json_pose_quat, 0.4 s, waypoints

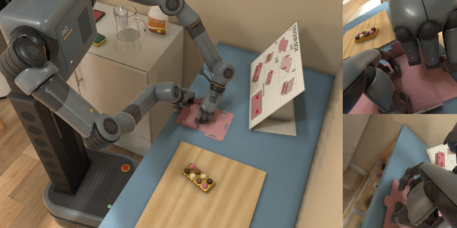R 446 166 28, 7 1 -100, 36 93 4, 12, tips 17 27 108, 26 66 109, 6 44 75, -13 40 67. L 528 162 2, -19 1 -98, 6 100 0, 23, tips 17 -19 108, 26 -73 109, 6 -44 75, -13 -40 66. Base. Camera 658 -809 1136, -17 63 -76, 96 26 0
{"right": {"position": [0.446, 0.166, 0.028], "rotation": [0.035, 0.182, 0.983, 0.013], "gripper": 0.012, "thumb": [0.017, 0.027, 0.108], "index": [0.026, 0.066, 0.109], "middle": [0.006, 0.044, 0.075], "ring": [-0.013, 0.040, 0.067]}, "left": {"position": [0.528, 0.162, 0.002], "rotation": [0.098, -0.030, -0.995, -0.004], "gripper": 0.023, "thumb": [0.017, -0.019, 0.108], "index": [0.026, -0.073, 0.109], "middle": [0.006, -0.044, 0.075], "ring": [-0.013, -0.040, 0.066]}, "base": [0.000, 0.000, 0.000]}

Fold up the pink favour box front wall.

{"right": {"position": [0.431, 0.168, 0.028], "rotation": [0.006, 0.169, 0.985, 0.010], "gripper": 0.017, "thumb": [0.018, 0.023, 0.108], "index": [0.026, 0.069, 0.109]}, "left": {"position": [0.527, 0.156, 0.002], "rotation": [0.100, -0.017, -0.995, 0.002], "ring": [-0.013, -0.040, 0.067]}}
